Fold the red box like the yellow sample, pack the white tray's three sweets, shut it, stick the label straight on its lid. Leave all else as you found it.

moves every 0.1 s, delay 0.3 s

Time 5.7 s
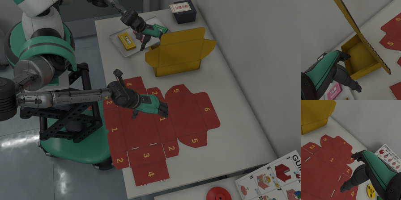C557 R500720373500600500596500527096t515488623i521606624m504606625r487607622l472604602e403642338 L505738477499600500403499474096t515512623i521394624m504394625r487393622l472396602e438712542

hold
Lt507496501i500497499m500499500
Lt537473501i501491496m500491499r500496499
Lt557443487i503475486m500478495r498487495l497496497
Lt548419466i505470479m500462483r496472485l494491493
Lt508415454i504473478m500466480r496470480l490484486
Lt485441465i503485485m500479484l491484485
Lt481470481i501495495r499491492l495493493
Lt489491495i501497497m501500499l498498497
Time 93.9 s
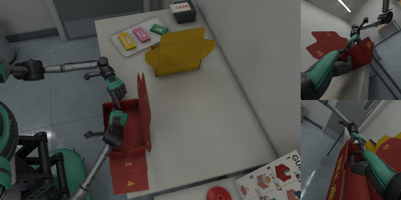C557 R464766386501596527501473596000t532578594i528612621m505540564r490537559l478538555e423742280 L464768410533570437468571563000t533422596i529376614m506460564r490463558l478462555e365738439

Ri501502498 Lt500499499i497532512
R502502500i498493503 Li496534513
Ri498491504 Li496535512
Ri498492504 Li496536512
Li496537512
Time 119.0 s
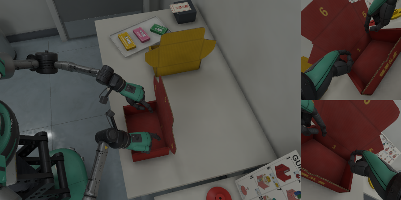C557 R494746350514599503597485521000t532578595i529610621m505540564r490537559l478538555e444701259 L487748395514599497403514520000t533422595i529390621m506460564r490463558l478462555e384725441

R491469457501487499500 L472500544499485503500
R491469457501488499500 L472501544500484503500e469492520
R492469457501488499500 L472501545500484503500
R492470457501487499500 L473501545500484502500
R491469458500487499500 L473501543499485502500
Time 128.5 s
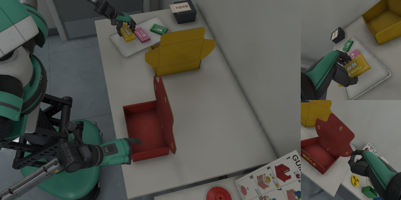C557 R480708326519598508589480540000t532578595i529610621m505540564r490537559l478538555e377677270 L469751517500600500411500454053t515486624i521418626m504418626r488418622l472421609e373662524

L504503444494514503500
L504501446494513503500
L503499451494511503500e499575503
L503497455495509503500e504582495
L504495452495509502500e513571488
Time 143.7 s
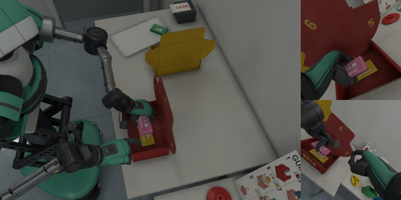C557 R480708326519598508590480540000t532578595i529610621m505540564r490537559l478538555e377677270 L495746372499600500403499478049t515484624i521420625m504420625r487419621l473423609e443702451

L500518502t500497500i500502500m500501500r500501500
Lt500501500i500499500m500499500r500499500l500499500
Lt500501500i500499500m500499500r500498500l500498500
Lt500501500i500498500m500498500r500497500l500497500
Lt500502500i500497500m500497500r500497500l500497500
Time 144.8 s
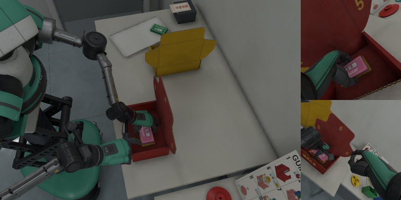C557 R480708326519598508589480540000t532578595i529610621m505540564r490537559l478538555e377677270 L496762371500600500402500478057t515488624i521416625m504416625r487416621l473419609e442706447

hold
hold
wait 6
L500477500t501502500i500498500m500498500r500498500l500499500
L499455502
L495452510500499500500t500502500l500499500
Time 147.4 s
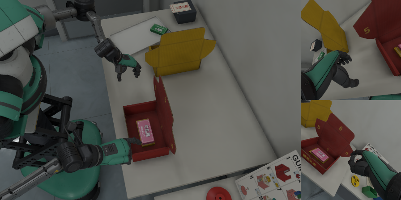C557 R480708326519598509589479540000t532578595i529610621m505540564r490537559l478538555e377677270 L476740434486599494411485456066t515494624i521413625m504413625r487412621l472410609e425699501

L505503556501494502500
L507504556501494502500t500501500r500499500l500499500
L511505555501494501500
L515505554502493500500e483492509
L517507553502493500500e488493506
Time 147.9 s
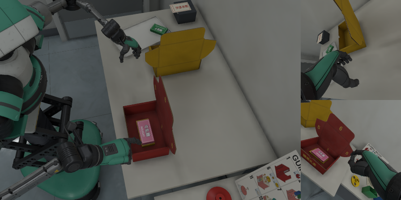C557 R480708326519598509589479540000t532578595i529610621m505540564r490537559l478538555e377677270 L477741463481598493418481447067t515494624i521412625m504412625r487412621l472410609e408695516

L519507552502493499500
L521508551502493498500
L524508550502492497500t500501500i500499500m500499500
L525508550503491497500
L526508549503491496500
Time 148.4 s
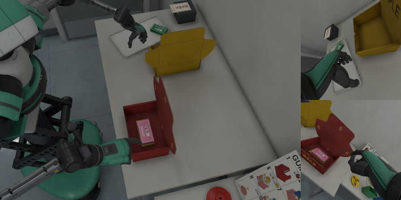C557 R480708326519598508589479540000t532578595i529610621m505540564r490537559l478538555e377677270 L485745492482598493425482437068t515495624i521412625m504412625r487411621l472410609e399692520

L526508548503491495500
L526508548503490494500r500499500l500498499
L526507549503490494500e516502492
L526507548504489494500
L525506549504488493500
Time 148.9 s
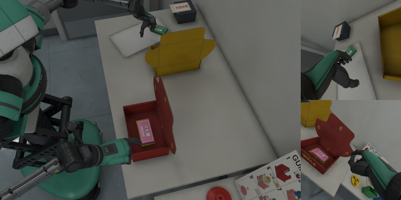C557 R480708326519598508589479540000t532578595i529610621m505540564r490537559l478538555e377677270 L499749518488599495435488425069t515495624i521411625m504411625r487411621l473410609e403694519

L522506546504489493500
L514503529503493495500
L506501510502497498500
hold
hold
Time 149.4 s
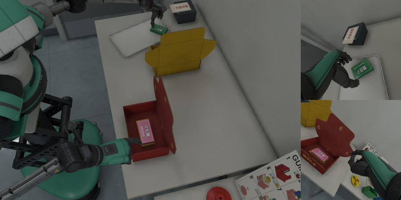C557 R480708326519598508589480540000t532578595i529610621m505540564r490537559l478538555e377677270 L511753543499600499450498413069t515496624i521411625m504411625r487410621l473412609e413696513

hold
hold
L501500499
hold
hold
hold
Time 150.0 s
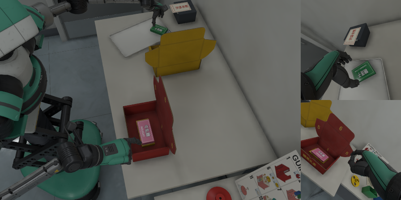C557 R480708326519598508589480540000t532578595i529610621m505540564r490537559l478538555e377677270 L512753544500600500451500413069t515496624i521411625m504411625r487410621l473412609e415697511

L501515498l499497499
L502530496t500498500i500502500m500502500r501502500l499499500
L501535497t500495500i500503500m500501500
L500528499t500498500i500502500m500502500r500502500
L499516500
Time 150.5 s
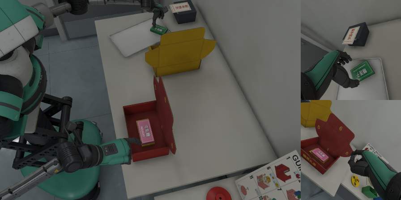C557 R480708326519598508589479540000t532578595i529610621m505540564r490537559l478538555e377677270 L513759543500600500451500413069t515495624i521411625m504411625r487410621l473412609e416699510

hold
hold
Lt500498500i500503500m500503500r500503500l500501500
Lt500496500m500501500l500502500
Lt500498500i500502500m500502500l500500499
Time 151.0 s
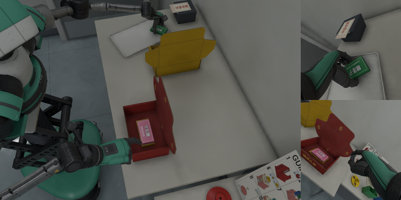C557 R480708326519598508589480540000t532578595i529610621m505540564r490537559l478538555e377677270 L513767542500600500451500413065t515493624i521413625m504413625r487412621l472411609e417702508

Ll500501500
Lt500497500i500503500m500503500r500503500l500502500
Li500502500m500501500l500504500
Lt500492500i500504500m500502500
Lt500488499i500506499m500503499r500501500
Lt500489499i500506500r500505500l500505500
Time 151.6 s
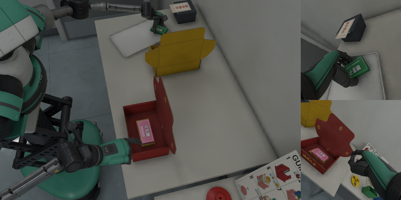C557 R480708326519598508589480540000t532578595i529610621m505540564r490537559l478538555e377677270 L513767542500600500451500413059t515490624i521417625m504416625r487416621l472414609e417702508

Lt500489499i500507500m500504500r500507500l500506500
Li500508500m500504500r500502500
hold
L500497500t500488499r500501500
L500484500i500506499
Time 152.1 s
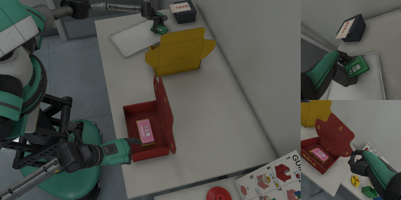C557 R480708326519598508589480540000t532578595i529610621m505540564r490537559l478538555e377677270 L513767542500600500451500413052t515486624i521419625m504418625r487419622l472421609e417702508

L500469500
L499461500e495484509
L499463500e496484507
L499477500
L500491500
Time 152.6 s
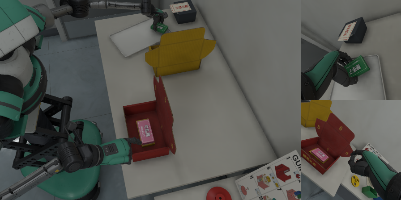C557 R480708326519598508589480540000t532578595i529610621m505540564r490537559l478538555e377677270 L513761542500600500451500413051t515486625i521420625m504419625r487419622l472422609e416700510

L500499500
hold
hold
hold
hold
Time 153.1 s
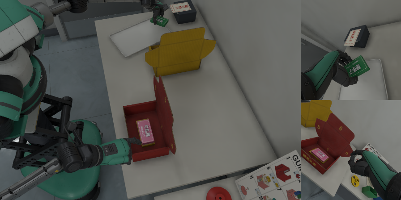C557 R480708326519598508589480540000t532578595i529610621m505540564r490537559l478538555e377677270 L513751543500600500451500413051t515486625i521420625m504419625r487419622l472422609e415696511

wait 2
L493490481499505499500
L486480462499510499500
L481474454499512498500
L482473454499511498500
L483474454499511499500
L483475454499511500500
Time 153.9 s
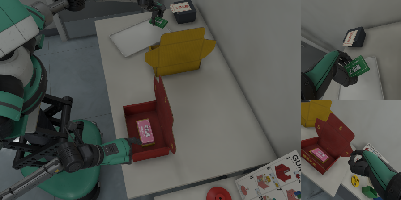C557 R480708326519598508590480540000t532578595i529610621m505540564r490537559l478538555e377677270 L510747535501600499445500416051t515486625i521420625m504419625r487419622l472422609e409695515

L482474454499511500500
L482474454499510499500e490490505
L483474454499510499500
L483474454499510499500
L484476452499509500500
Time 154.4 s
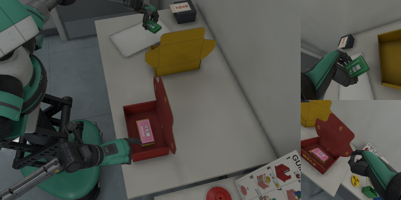C557 R480708326519598508590480540000t532578595i529610621m505540564r490537559l478538555e377677270 L501733511503600498430501429051t515486625i521420625m504419625r487419622l472422609e399691521

L484478452499509500500
L486480451499509500500
L487482450500508500500
L488484448500507500500e521497491
L490488447500507500500e524497489
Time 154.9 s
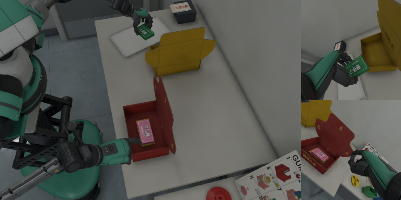C557 R480708326519598508590480540000t532578595i529610621m505540564r490537559l478538555e377677270 L492721487505600497419502442051t515486625i521420625m504419625r487419622l472422609e399688521

L492493447500507500500
L494498446500507500500
L497501446500506500500
L499504446500506501500
L500508447501506501500e534503470
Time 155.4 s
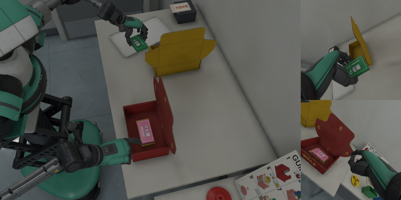C557 R480708326519598508589480540000t532578595i529610621m505540564r490537559l478538555e377677270 L486714460505600496412503453051t515486625i521420625m504419625r487419622l472422609e410688516

L502512447501505501500e532502468
L504514448500505500500
L505516449500505500500
L506519450500504501500
L507521451500504501500
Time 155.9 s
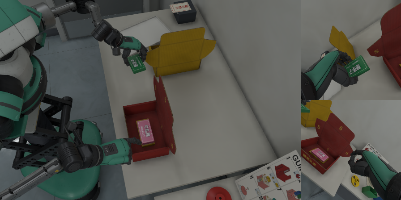C557 R480708326519598508590480540000t532578595i529610621m505540564r490537559l478538555e377677270 L485717431503600497407502463051t515486625i521420625m504419625r487419622l472422609e428690501

L508523451501504501500e518505460
L509523452501504500500
L510524453500504500500
L510526454500504500500
L511526455500504500500
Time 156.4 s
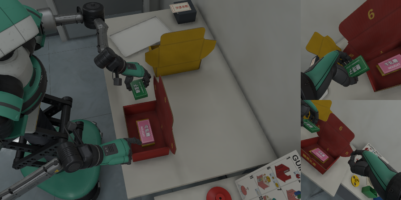C557 R480708326519598508590480540000t532578595i529610621m505540564r490537559l478538555e377677270 L489728405501600498405501470051t515486625i521420625m504419625r487419622l472422609e440694480

L511528457500503501500e504506459
L508535468500502501500
L505541481500502500500
L502538492
L501529499t499492499i499505500m500502500r501502500
